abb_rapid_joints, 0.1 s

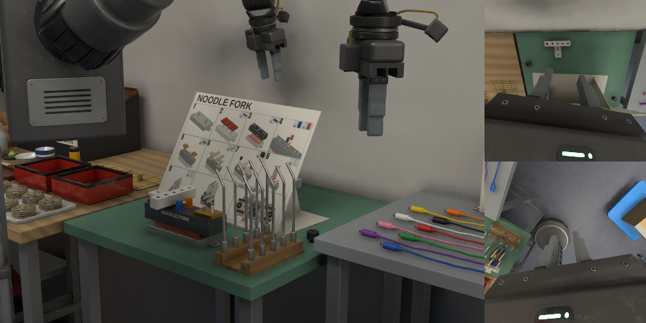R joints 138 53 -130 117 -79 24 -23, 440 -401 351, -1 0 -100, -17 -99 0, 28. L joints 116 44 -121 79 -74 11 -41, 620 450 312, 20 6 -98, 28 -96 0, 47. Torso joints 827. Base. Camera -57 -1295 549, 31 92 -24, 95 -32 0
T_ROB_R: MoveAbsJ [137.5,53.1,-129.8,117.1,-78.6,24.1,-23.5], vmax, fine, tool0;
T_ROB_R: g_MoveTo 27.9;
T_ROB_L: MoveAbsJ [116.4,44.2,-120.6,78.9,-74.1,11.4,-40.6], vmax, fine, tool0;
T_ROB_L: g_MoveTo 46.6;
Set_torso [826.5];
Set_base [0.0,0.0,0.0];

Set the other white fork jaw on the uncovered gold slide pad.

T_ROB_R: MoveAbsJ [137.5,53.0,-129.8,117.0,-78.5,24.1,-23.5], vmax, fine, tool0;
T_ROB_L: MoveAbsJ [113.9,44.4,-120.6,78.3,-72.3,10.1,-39.9], vmax, fine, tool0;
